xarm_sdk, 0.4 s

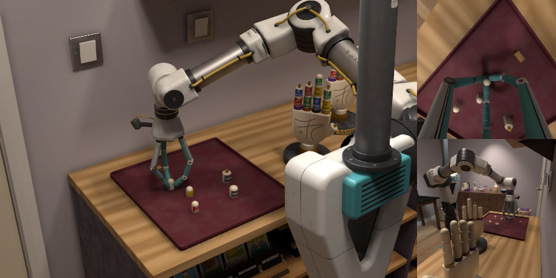R 627 -2 26, 0 0 -100, 24 -97 0, 12, tips 0 -11 198, 11 7 199, -12 7 199. Base. Camera -454 647 873, 71 -51 -49, -59 -81 -1
arm.set_servo_cartesian([627.0, -1.7, 26.4, 179.8, 0.2, 13.9])
arm.set_gripper_position(59)
arm.move_thumb(0.0, -10.8, 198.3)
arm.move_index(11.0, 6.5, 198.9)
arm.move_middle(-11.9, 6.9, 198.8)
base.move(0.0, 0.0, 0.0)

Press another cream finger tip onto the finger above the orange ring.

arm.set_servo_cartesian([607.6, -51.4, 93.4, 179.9, 0.0, 21.2])
arm.set_gripper_position(40)
arm.move_thumb(0.0, 6.2, 191.9)
arm.move_index(-11.4, -6.4, 188.4)
arm.move_middle(10.5, -5.9, 188.3)
base.move(0.0, -0.1, 0.0)
